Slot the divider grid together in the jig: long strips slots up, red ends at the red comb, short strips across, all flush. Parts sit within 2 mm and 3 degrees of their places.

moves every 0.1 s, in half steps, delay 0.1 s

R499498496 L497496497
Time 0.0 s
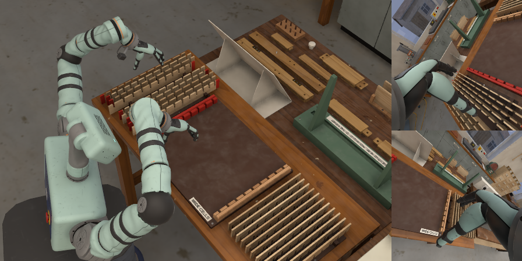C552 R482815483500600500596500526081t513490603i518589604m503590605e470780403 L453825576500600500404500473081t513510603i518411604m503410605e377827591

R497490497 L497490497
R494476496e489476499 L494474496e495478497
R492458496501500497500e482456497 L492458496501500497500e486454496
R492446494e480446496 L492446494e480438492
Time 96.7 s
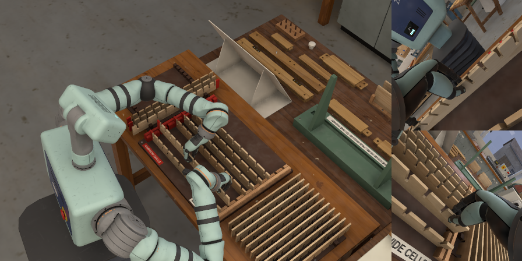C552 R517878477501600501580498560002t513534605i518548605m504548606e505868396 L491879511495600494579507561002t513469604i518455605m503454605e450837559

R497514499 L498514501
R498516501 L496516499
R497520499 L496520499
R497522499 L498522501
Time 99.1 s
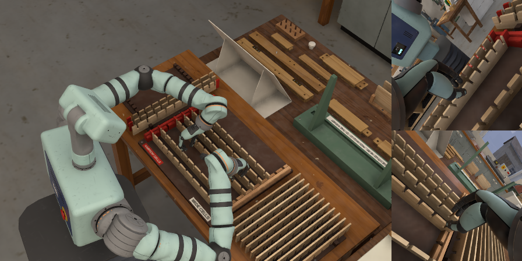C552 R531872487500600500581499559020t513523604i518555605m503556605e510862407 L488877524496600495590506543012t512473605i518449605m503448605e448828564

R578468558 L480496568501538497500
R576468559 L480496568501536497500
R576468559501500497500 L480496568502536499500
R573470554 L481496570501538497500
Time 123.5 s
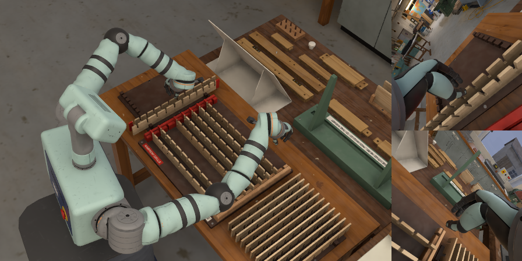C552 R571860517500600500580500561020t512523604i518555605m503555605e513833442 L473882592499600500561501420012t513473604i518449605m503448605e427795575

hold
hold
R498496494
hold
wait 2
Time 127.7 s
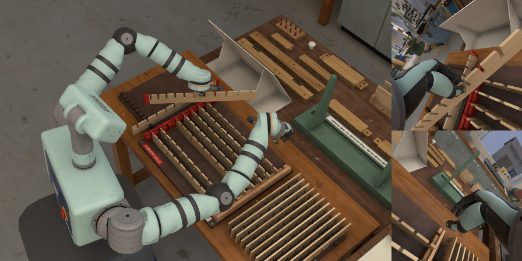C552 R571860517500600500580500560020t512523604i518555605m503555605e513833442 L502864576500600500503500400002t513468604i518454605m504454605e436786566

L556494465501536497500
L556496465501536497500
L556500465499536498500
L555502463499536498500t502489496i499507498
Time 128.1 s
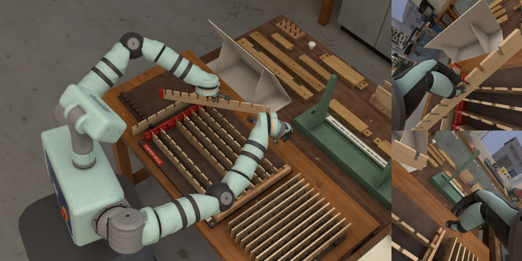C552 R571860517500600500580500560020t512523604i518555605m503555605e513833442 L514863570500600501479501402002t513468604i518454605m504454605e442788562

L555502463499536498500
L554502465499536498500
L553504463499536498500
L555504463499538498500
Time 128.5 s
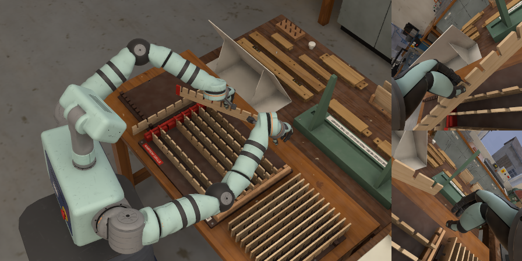C552 R571860517500600500580500560020t512523604i518555605m503555605e513833442 L528865561500600500450500413001t514468604i518454606m504454605e447792558

R497498497 L556504465500538500500
R497500497 L554504465499536498500
R497510497 L547508470499532498500
R497520497 L538516475501526497500
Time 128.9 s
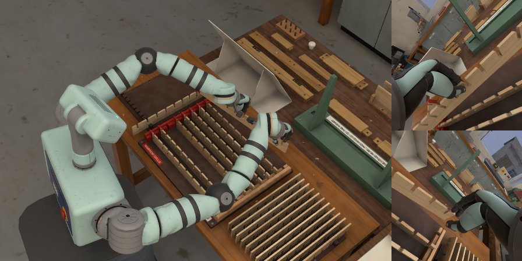C552 R571860517500600500580500560020t512523604i518555605m503555605e513833442 L539866554499600500430500428001t514468604i518454606m504454605e453798554

R495528497 L524530484501516497500
R495532497 L510536491499508498500
R496526499 L501532497
R496516499 L497524499
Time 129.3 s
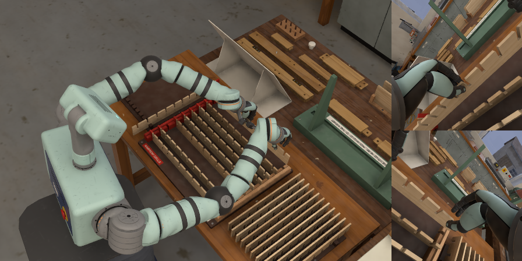C552 R571868517500600500580500560020t512523604i518555605m503555605e512837441 L545874550500600500421500439001t514468604i518454606m504454605e457804551

R497506497 L496510499
hold
Lt501490497
hold
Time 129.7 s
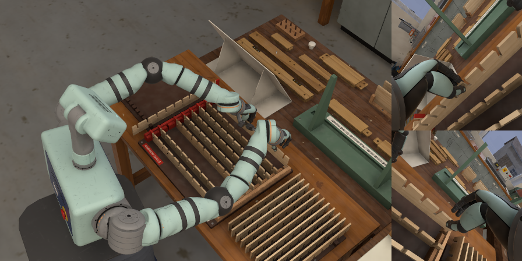C552 R571869517500600500580500560020t512523604i518555605m503555605e512838441 L545876550500600500421500439001t514468604i518454606m504454605e457807551

hold
hold
R495496497
R494496500 L496496499
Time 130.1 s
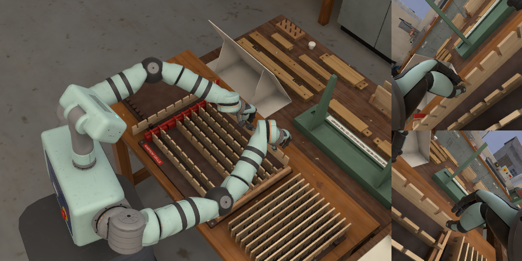C552 R571869517500600500580500560020t512523604i518555605m503555605e512838441 L545876550500600500421500439002t513468604i518454606m504454605e457807551

hold
L496496499
hold
hold
R497506497 L496498499501504496500
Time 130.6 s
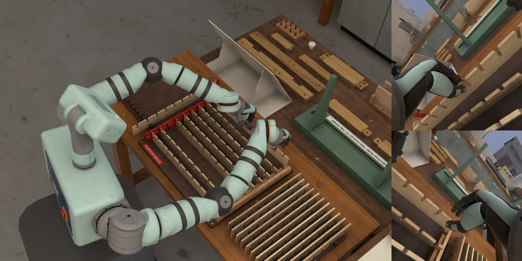C552 R571869517500600500580500560020t512523604i518555605m503555605e512838441 L545876551500600500421500439002t513468604i518454606m504454605e457807551

R496518495501500502500 L496500499499508492500
R497528497 L496502499499508492500
R497532497t500503500i500499500m500498500 L496500499500506494500
R497522497t500505500i500496500m500496500 L495498497501504496500
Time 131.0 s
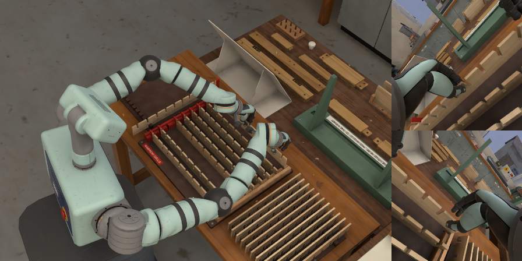C552 R571875517499600500580500560020t512523604i518555605m503555605e511840441 L545877551505600500418504442002t513468604i518454606m504454605e455807554

R497510497m500496500
Rt500505500i500496500m500496500 L497496499
Rt500505500i500496500m500496500
Ri500496500m500496500
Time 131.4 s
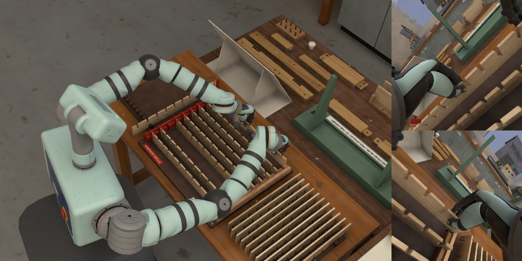C552 R571877517499600500580500560009t512529605i518551605m503551605e511841441 L545877551506600500418505444002t513468604i518454606m504454605e455807555

Rt500505500i500496500m500495500
Rt500505500i500496500m500495500
Rt500500499i500495500m501500500
Rt501504498i500499499m501499499
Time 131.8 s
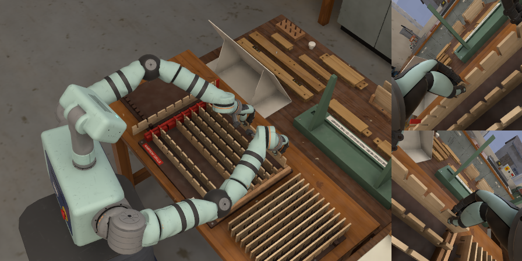C552 R571877517499600500580500560004t512531605i518547605m503547606e511841441 L545877551506600500418505443002t513468604i518454606m504454605e455807555

Rt501509497i499497498m500498498
Rt501514495i499495497m500496498
Rt501512496
Ri500494498 Lt500490497
hold
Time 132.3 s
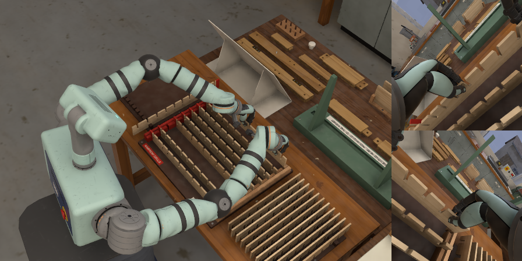C552 R571877517499600500580500560002t512533604i517547605m503547605e511841441 L545877551506600500418505443002t514468604i518454606m504454605e455807555

hold
R497498497 L497498499
hold
R495500497501500497500 L497500499502502499500
R495500497 L497500499
R497504497 L497502499
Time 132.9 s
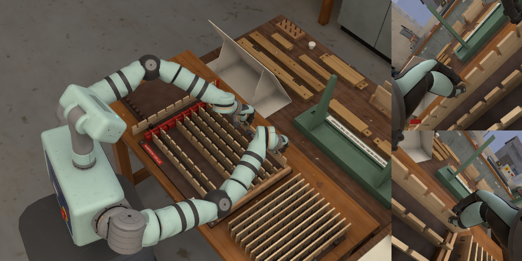C552 R571878517500600500580500560002t512533604i518547605m503547605e511842440 L545878551506600500418506444002t513468605i518454606m504454605e455807555

R497508497 L497506499499500498500
R497512497 L497512499
R497514497 L497514499
R497516497 L497516497
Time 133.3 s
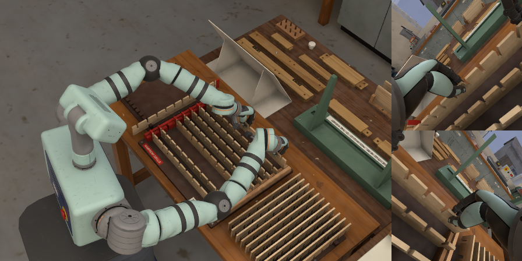C552 R571880517501600501580499560002t512533604i518547605m503547605e511843440 L545880551507600501417506444002t513468605i518454606m504454605e455808555

R495518497 L495520497
R495520497 L496520499
R497520497 L497518499
R497510497 L497510499
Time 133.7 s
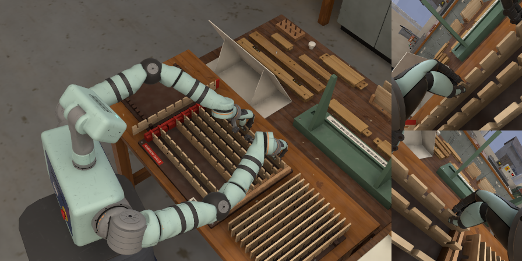C552 R571885517500600501580499560002t512533604i518547605m503547605e510845440 L545885551507600501417506444002t513468605i518454606m504454605e456811554

L497502499
R497498497
hold
Rt501508498i499495498 Lt500493497i500506497m500502499
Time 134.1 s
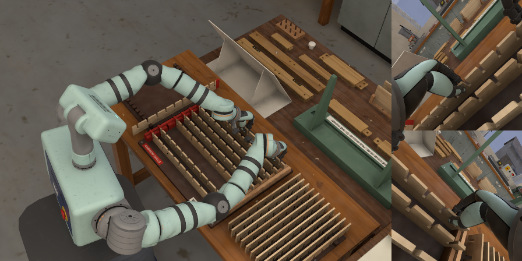C552 R571887517501600501580499560002t513533604i518547605m503547605e510846441 L545887551507600501417506444001t513468605i518454606m504454605e456813554

Rt500503499i500498499m500499499 L497500499t500498499i500502499m500501500
R497500499t500499500i500501500m500501500 Lt500501500i500499500m500499500
Rt500499500i500502500m500502500 Lt500501500i500499500m500498500
R497496497t500498500i500502500m500502500 Lt500502500i500498500m500498500
R497486497t500498500i500503500m500503500 L497488499t500502500i500498500m500497500
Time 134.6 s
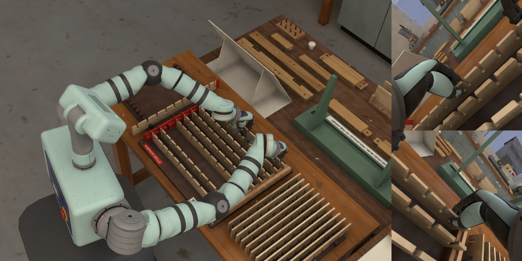C552 R571887517500600501580499560005t512531605i518548605m503549605e509845441 L545887551507600501417506444005t513470605i518452606m504452605e456813554

R495476497 L497476499t500504500i500496500m500497500
R492462494t500494500i500506500m500506500 L494462500500498500500t500503500
R484450489t500494500 L488456502500494500500
R467450477e514506466 L478460509500486500500m500499500
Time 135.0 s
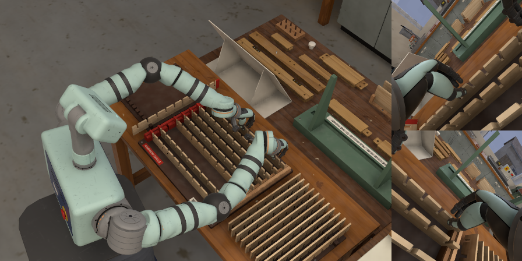C552 R570881516501600501580499560014t512527605i518553605m503553605e510845440 L545882551507600501418506443012t513473604i518448606m504449605e455810555

R450454462 L465472516501478502500
R432460449t501499500 L456482521499472503500
R421464440 L447492524498466501500
R416466437 L444496527499462503500i500501500
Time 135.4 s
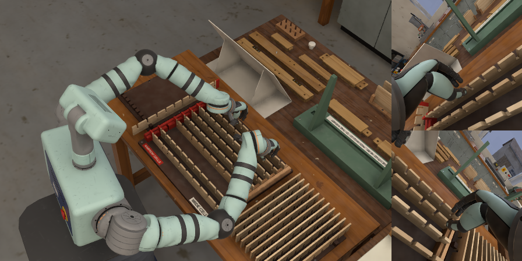C552 R560873509501600501580498560019t512524605i518555605m503556605e513850428 L538877554507600501427506432012t513473604i518448606m504448605e452803557

R416466437497500503500 L444496529499462503500
R416468437 L444496529499462503500
R417468439 L442498528499462503500
R419468440 L444498527499462503500
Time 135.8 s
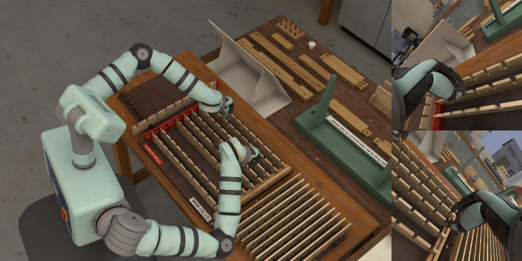C552 R542866495501600501580498560020t513524605i518555605m503556605e513857415 L526877561506600502449504414012t513473604i518449606m504448605e448799560

R427470446 L444496527499462503500
R444478459 L444496529499462503500
R463484472 L444498529499462503500
R481492487 L444498529499462503500
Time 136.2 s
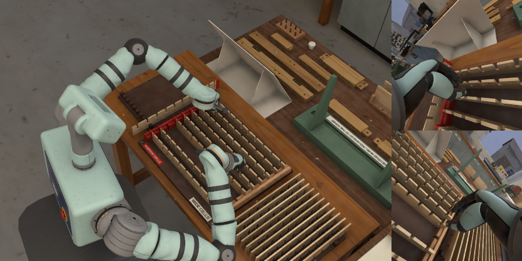C552 R526861483501600501580498560020t513524605i518555605m503556605e514856406 L513876568504600502479503402012t513473604i518449606m504448605e444795563

R492496496 L444498529499462503500
L444496529499462503500
L444496527499462503500
L444496529499462503500
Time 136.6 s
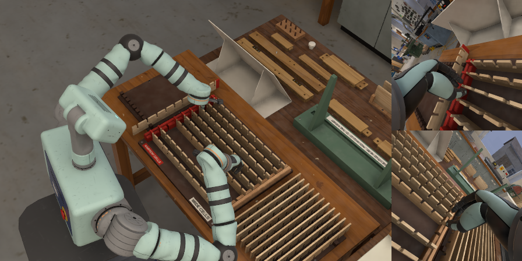C552 R525860482500600500580500560020t513524605i518555605m503556605e515854405 L501876574503600502507501400012t513473604i518449606m504448605e440794566

L444496529499462503500
L444498527499464503500
L444498527499464503500
L444496529499462503500
